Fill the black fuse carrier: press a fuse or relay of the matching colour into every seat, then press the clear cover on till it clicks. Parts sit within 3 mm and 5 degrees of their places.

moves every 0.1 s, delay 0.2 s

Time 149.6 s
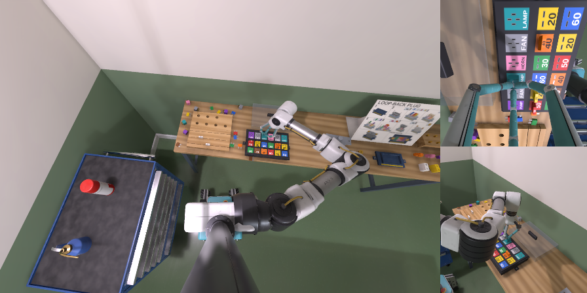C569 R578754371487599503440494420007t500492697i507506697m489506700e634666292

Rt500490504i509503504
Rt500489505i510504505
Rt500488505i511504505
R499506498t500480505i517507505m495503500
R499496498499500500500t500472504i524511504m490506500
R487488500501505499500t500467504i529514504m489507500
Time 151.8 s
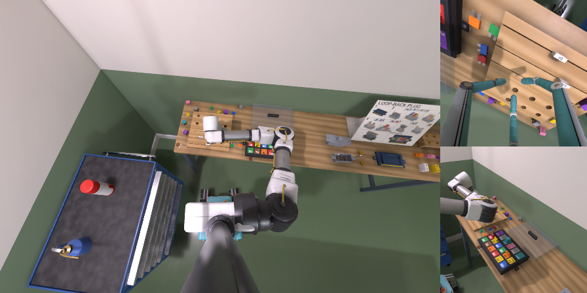C569 R493752377512592536403504522041t500473700i524513700m477514700e574689333

R411502502517530508500
R413502502517529509500
R416502502517527510500e405501475
R430505501515522509500
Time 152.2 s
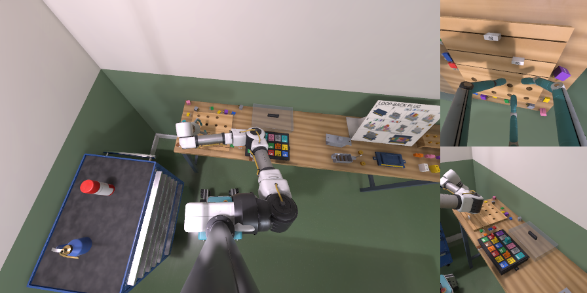C569 R465752379520586546417490554041t500473700i524513700m477514700e541695333

R450510501511515507500
R473513500507508504500
R489510500
hold
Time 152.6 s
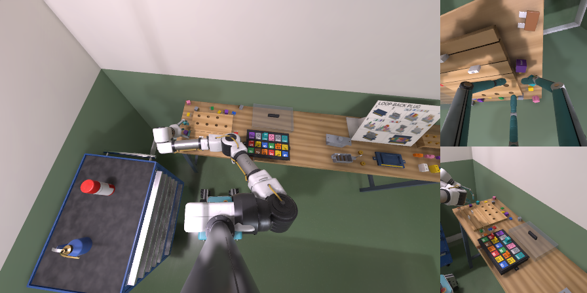C569 R442754381526580554437472572041t500473700i524513700m477514700e512696324

hold
hold
hold
hold
